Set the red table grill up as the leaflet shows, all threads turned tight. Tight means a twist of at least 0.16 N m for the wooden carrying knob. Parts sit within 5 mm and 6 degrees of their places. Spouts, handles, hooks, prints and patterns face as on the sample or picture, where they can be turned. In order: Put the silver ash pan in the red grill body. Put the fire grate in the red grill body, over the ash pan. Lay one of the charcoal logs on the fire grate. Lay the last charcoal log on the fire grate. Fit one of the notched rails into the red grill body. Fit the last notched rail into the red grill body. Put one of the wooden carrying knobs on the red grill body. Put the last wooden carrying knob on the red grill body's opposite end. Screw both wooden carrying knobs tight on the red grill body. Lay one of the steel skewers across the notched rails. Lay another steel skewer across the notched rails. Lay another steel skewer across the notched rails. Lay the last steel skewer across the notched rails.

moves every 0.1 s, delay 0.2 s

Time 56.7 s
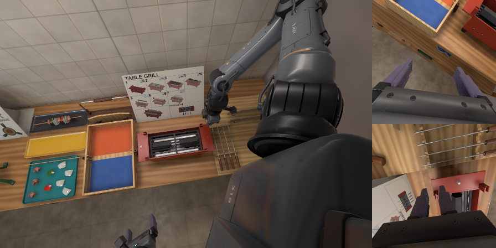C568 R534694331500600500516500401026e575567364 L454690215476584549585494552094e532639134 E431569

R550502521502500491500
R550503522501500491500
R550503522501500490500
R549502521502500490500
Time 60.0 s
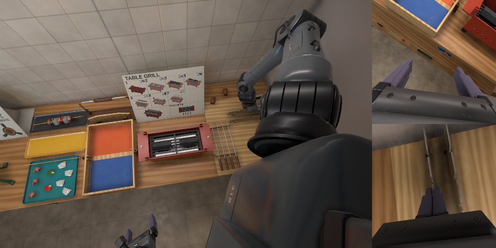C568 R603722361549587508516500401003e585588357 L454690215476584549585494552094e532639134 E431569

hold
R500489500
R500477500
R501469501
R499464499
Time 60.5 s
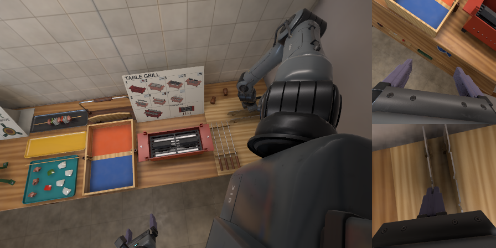C568 R603719361549587508516500401003e584582359 L454690215476584549585494552094e532639134 E431569

R494459495
R490455491500500500500
R487455488
R487455486
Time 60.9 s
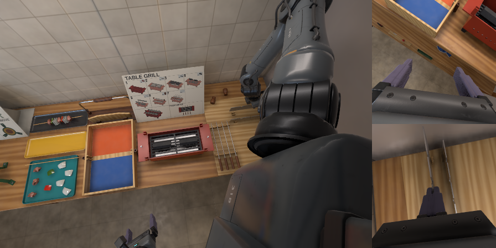C568 R601702359549587508516500401003e574564364 L454690215476584549585494552094e532639134 E431569

R486456486500500501500e470457500
R487458488
R490467490
R493478493
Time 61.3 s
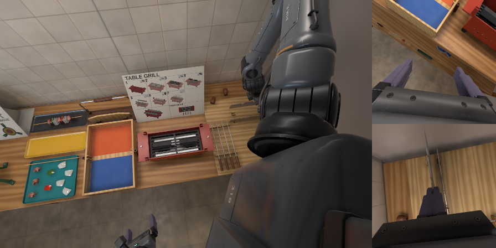C568 R595682353548588508516501401003e561545364 L454690215476584549585494552094e532639134 E431569

R497489496
hold
hold
R500499501
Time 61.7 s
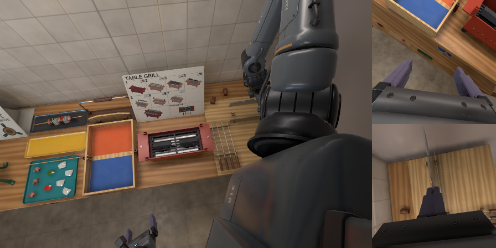C568 R593674350548588508516500401003e558539363 L454690215476584549585494552094e532639134 E431569

hold
B503504500
B508511500
B515518500
B521524500
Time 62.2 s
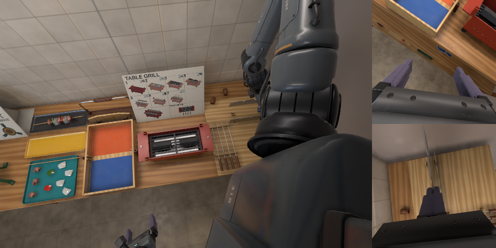C568 R592674350548588508516500401003e556539362 L453690215476584549585494552094e530639133 E431569

B526531499
B530536499
B534541500
B537545500
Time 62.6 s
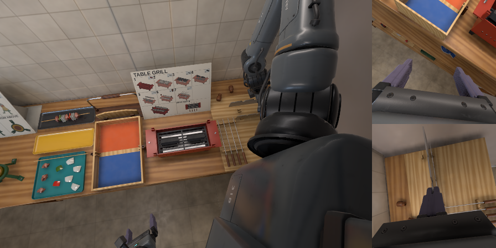C568 R592674349548588508516500401003e555540360 L453690214476584549585494552094e529639131 E431569

B540548499
B542550499
B542551500
B542551500
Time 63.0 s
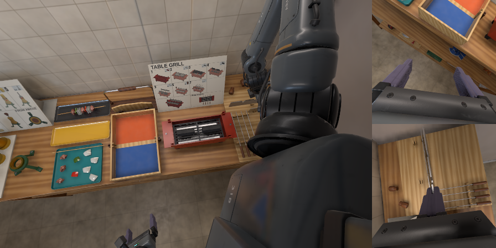C569 R589674345548588508516500401003e552539356 L450690210476584549586494551094e525639127 E431569

B542550500
B541549499
B538546499
B534541500
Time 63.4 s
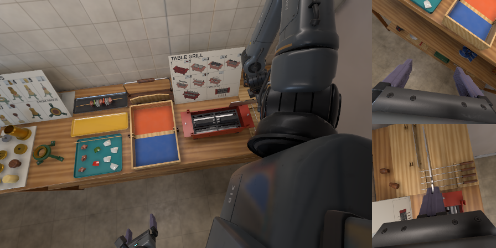C569 R583675347547588508517500401003e545540357 L445691211476584549585494552094e520640129 E431569

B530536500
B526531500
B521526500
B516519500
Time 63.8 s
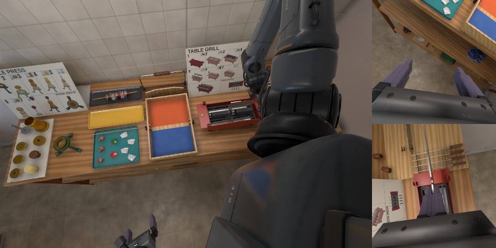C569 R588674347548588508516500401003e552539359 L449690212476584549585494552094e526639130 E431569

B510512499
hold
hold
hold
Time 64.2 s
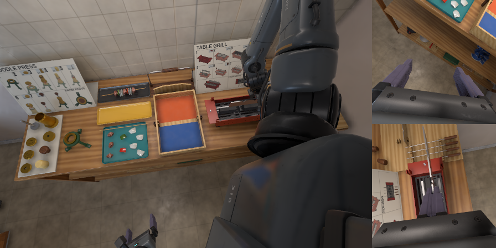C568 R594675354548588508516500401003e561540367 L456690219476584549585494552094e534640138 E431569

hold
hold
hold
R493507494
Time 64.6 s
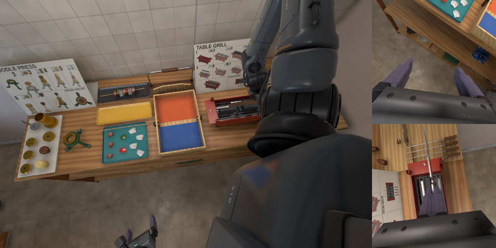C569 R596677346548588508516500401003e562542359 L457692211476584549585494552094e535641130 E431569

R486515488500500501500
R481522482
R478525480499501501500
R481522482
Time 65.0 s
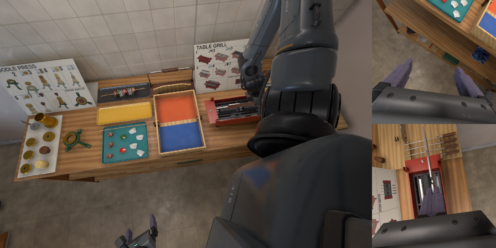C569 R592681343547588508516501401003e566550361 L457692211476584549585494552094e535641130 E431569

R487515489500500501500
R493507495
hold
hold
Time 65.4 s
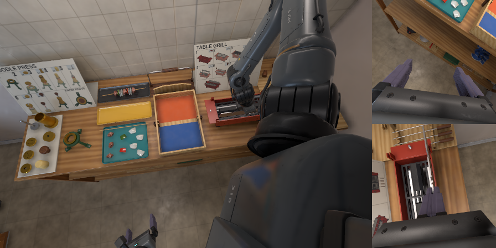C569 R585690336546589507515500401003e573562361 L457692211476584549585494552094e535641130 E431569

hold
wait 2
R500506500
R500513500
R502514499
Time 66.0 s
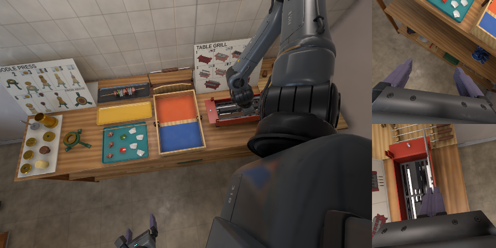C569 R584690336546589507516500401003e574564361 L457692211476584549585494552094e535641130 E431569

R502512500
R501510501
R500509500500500498500
R499509500501500497500
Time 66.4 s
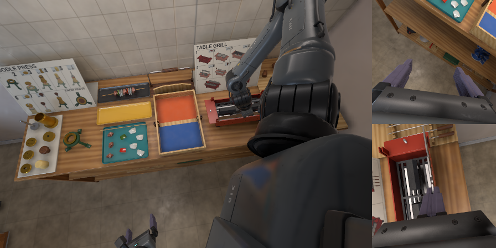C569 R585697336546589507515500401003e578570360 L457692211476584549585494552094e535641130 E431569

R499508500501500497500
R499504500
hold
hold
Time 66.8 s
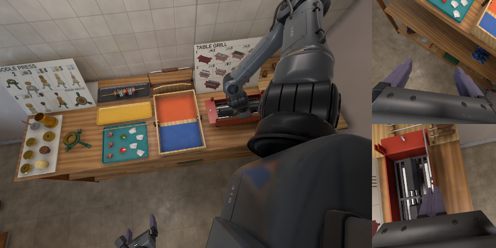C569 R585701336549587508515500401003e583578358 L457692211476584549585494552094e535641130 E431569

hold
R500500501500500500519
hold
hold
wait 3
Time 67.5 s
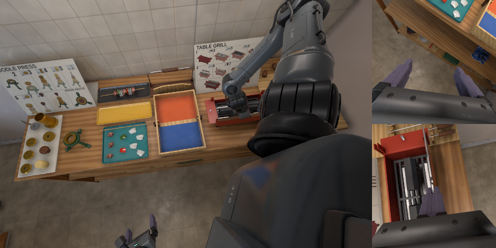C569 R585701336549587508515500401006e582578358 L457692211476584549585494552094e535641130 E431569

hold
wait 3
R500488500
R500477500499500500504
R500478500497496500500
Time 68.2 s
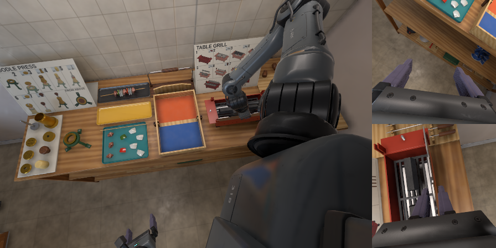C569 R584700336549587508515500401022e581576358 L457692211476584549585494552094e535641130 E431569

R500485499495491501500
R500490499493488502500
R499491501492486503500
R499491500492484503500
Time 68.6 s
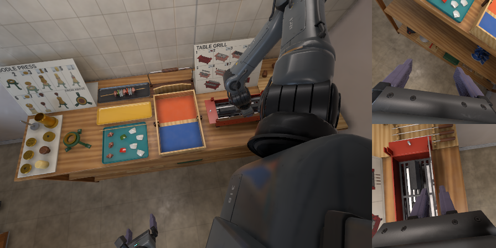C569 R584691336547588508524495403026e575565361 L457692211476584549585494552094e535641130 E431569

R500492499492484503500
R502493499492484503500
R503493499492484503500
R504494499492484503500e485481500
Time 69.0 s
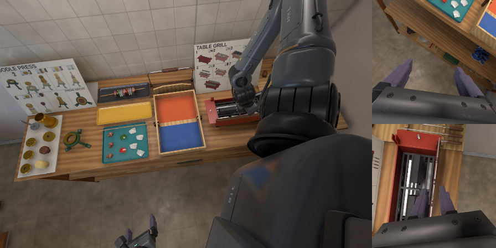C569 R584688336542591507547485413026e569555361 L457692211476584549585494552094e535641130 E431569

R506494499492484504500
R506495500493484504500
R506495499494484503500
R507495498494483503500
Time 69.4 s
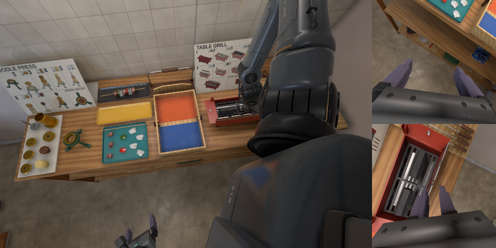C569 R587685336535593506568479430026e563548361 L457692211476584549585494552094e535641130 E431569

R507495499494483503500
R507495500495483503500
R506495499495483504500
R506495499495483504500
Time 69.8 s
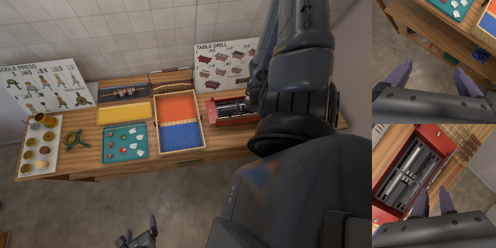C569 R589683335529595506585477452026e561545360 L457692211476584549585494552094e535641130 E431569

R506495499495483504500
R507495499495483503500
R507494499495483503500
R506495499496482504500
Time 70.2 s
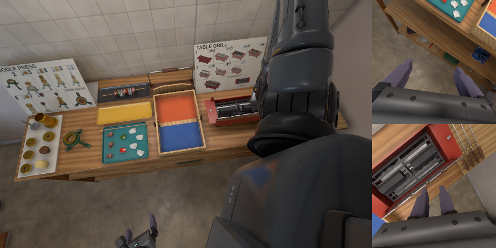C569 R592680335522597505595479478026e560543359 L457692211476584549585494552094e535641130 E431569

R507495498496483504500
R507495498495484503500
R505496499496486502500
R503498499498492501500
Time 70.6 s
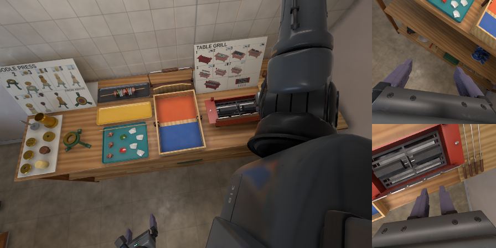C569 R595678334516599503599484505026e560542359 L457692211476584549585494552094e535641130 E431569

hold
hold
hold
B498498500
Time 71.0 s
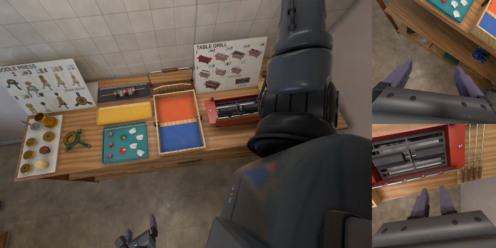C569 R596677334514599502598486515026e560542359 L457692211476584549585494552094e535641130 E431569

B495493500
B490485500
B485477500
R501499501 B480470500
B475465500
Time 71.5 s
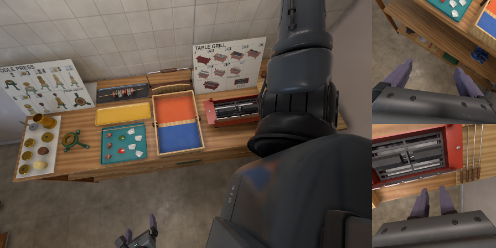C568 R598676344514599502598486516026e563540371 L459690221476584549585494552094e539640141 E431569

B471459500
B468454500
B466450501
B464447501
